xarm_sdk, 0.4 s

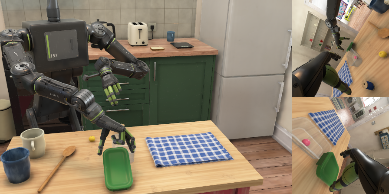R 701 -50 106, 31 -13 -94, 42 91 1, 96, tips 15 -12 123, 24 106 124, 6 106 125, -10 40 66, -21 39 59. L 429 107 167, 49 18 -85, -78 52 -34, 96, tips 15 12 123, 24 -105 124, 6 -106 125, -10 -40 66, -21 -39 60. Camera 1485 -486 674, -75 55 -37, 59 81 0
right.set_servo_cartesian([700.9, -50.4, 105.7, 179.7, 19.5, 155.4])
right.set_gripper_position(850)
right.move_thumb(14.7, -12.4, 122.8)
right.move_index(24.0, 105.6, 124.3)
right.move_middle(6.0, 106.0, 125.3)
right.move_ring(-9.6, 40.3, 65.9)
right.move_little(-21.1, 38.7, 59.4)
left.set_servo_cartesian([428.7, 106.5, 167.1, -158.2, 23.5, -114.8])
left.set_gripper_position(850)
left.move_thumb(15.1, 12.3, 123.0)
left.move_index(23.9, -105.4, 124.4)
left.move_middle(5.9, -106.1, 125.3)
left.move_ring(-9.7, -40.4, 65.7)
left.move_little(-21.4, -38.6, 60.1)

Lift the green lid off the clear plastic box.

right.set_servo_cartesian([700.7, -50.1, 105.1, 179.7, 19.4, 155.4])
right.move_thumb(14.8, -12.5, 122.7)
right.move_index(23.9, 105.9, 124.7)
right.move_middle(6.0, 106.1, 125.2)
right.move_ring(-9.7, 40.4, 65.6)
right.move_little(-20.9, 38.6, 59.5)
left.set_servo_cartesian([423.3, 119.8, 156.9, -159.7, 33.9, -116.9])
left.move_thumb(15.0, 11.9, 123.1)
left.move_index(23.5, -105.5, 124.3)
left.move_middle(5.5, -106.2, 125.3)
left.move_ring(-9.8, -40.5, 65.6)
left.move_little(-21.2, -38.6, 60.1)
